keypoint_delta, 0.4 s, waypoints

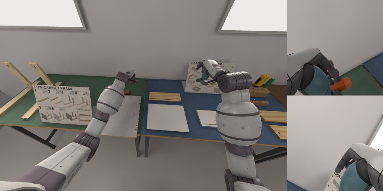R 354 377 561, -3 81 59, 7 -59 81, 38, tips 22 18 153, 22 98 155, 9 54 93. L -103 589 761, 6 93 37, -5 37 -93, 21, tips 21 -34 154, 34 -74 155, 9 -76 154. Base. Head 2 46. Camera 1536, 0 72 70, 100 0 0

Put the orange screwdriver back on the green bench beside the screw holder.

R500500500500497504499502496t500500500i500499500m500500501 L528567568500503464499525441t501476493i498511496m500510496 B500500500
